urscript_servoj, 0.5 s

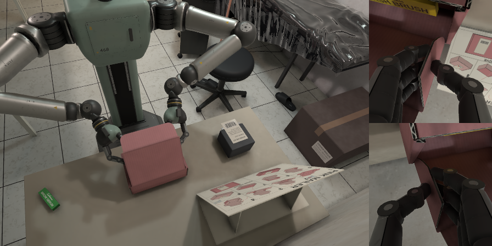R joints 92 47 -135 133 44 -60 -10, 564 -100 126, 89 29 -34, -25 95 17, 0, tips 0 -7 144, 23 8 147, 0 8 146, -23 6 146. L joints 95 50 -119 133 -9 -62 33, 573 100 134, 86 -26 -44, 19 96 -19, 0, tips 0 8 144, 23 -8 147, 0 -7 146, -23 -7 144. Torso joints 656. Base. Camera 970 -94 898, -51 28 -81, 39 92 7
servoj([1.6055, 0.8200, -2.3647, 2.3221, 0.7617, -1.0493, -0.1728]) # right
rq_move(255) # right
set_thumb([0.000, -0.007, 0.144]) # right
set_index([0.023, 0.008, 0.147]) # right
set_middle([0.000, 0.008, 0.146]) # right
set_ring([-0.023, 0.006, 0.146]) # right
servoj([1.6664, 0.8809, -2.0720, 2.3273, -0.1604, -1.0742, 0.5705]) # left
rq_move(255) # left
set_thumb([0.000, 0.008, 0.144]) # left
set_index([0.023, -0.008, 0.147]) # left
set_middle([0.000, -0.007, 0.146]) # left
set_ring([-0.023, -0.007, 0.144]) # left
set_torso([0.656])
set_base([0.000, 0.000, 0.0000])

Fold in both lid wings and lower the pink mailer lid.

servoj([1.3178, 0.7884, -2.3297, 2.2243, 1.2287, -0.7834, -0.6916]) # right
set_thumb([0.000, 0.014, 0.132]) # right
set_index([0.023, -0.009, 0.139]) # right
set_middle([0.000, -0.005, 0.140]) # right
set_ring([-0.023, -0.004, 0.141]) # right
servoj([1.4668, 0.8419, -2.2979, 2.2914, 0.8975, -0.9634, -0.3749]) # left
rq_move(254) # left
set_thumb([0.000, -0.012, 0.134]) # left
set_index([0.023, 0.010, 0.138]) # left
set_middle([0.000, 0.006, 0.140]) # left
set_ring([-0.023, 0.001, 0.141]) # left
set_base([0.000, 0.000, -0.0001])
